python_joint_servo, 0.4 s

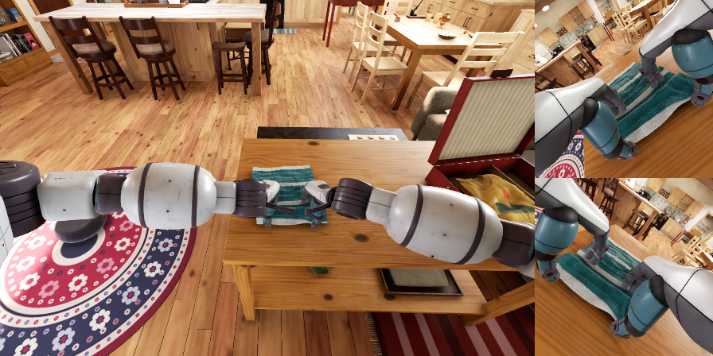R joints 74 53 -76 117 26 -61 65, 661 -148 823, 6 5 -100, 98 17 6, 74, tips 21 11 153, 30 105 155, 5 105 155. L joints 94 35 -100 113 25 -66 86, 665 -12 823, 6 -5 -100, -98 18 -7, 73, tips 21 -11 153, 30 -105 154, 6 -105 154. Torso joints 483. Base. Head 0 45. Camera 196 0 1449, 71 0 -71, 0 -100 0
right.servo_j([1.284, 0.927, -1.330, 2.044, 0.461, -1.058, 1.132])
right.gripper.move(0.074)
right.move_thumb(0.021, 0.011, 0.153)
right.move_index(0.030, 0.105, 0.155)
right.move_middle(0.005, 0.105, 0.155)
left.servo_j([1.635, 0.616, -1.752, 1.965, 0.438, -1.146, 1.493])
left.gripper.move(0.073)
left.move_thumb(0.021, -0.011, 0.153)
left.move_index(0.030, -0.105, 0.154)
left.move_middle(0.006, -0.105, 0.154)
torso.move(0.483)
base.move(0.000, 0.000, 0.000)
head.move(-0.002, 0.785)

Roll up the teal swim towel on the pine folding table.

right.servo_j([1.273, 0.918, -1.331, 2.022, 0.450, -1.043, 1.129])
right.gripper.move(0.078)
right.move_thumb(0.021, 0.009, 0.153)
right.move_index(0.030, 0.107, 0.155)
right.move_middle(0.005, 0.107, 0.155)
left.servo_j([1.619, 0.615, -1.754, 1.958, 0.420, -1.141, 1.498])
left.gripper.move(0.077)
left.move_thumb(0.021, -0.009, 0.153)
left.move_index(0.030, -0.106, 0.154)
left.move_middle(0.006, -0.107, 0.154)
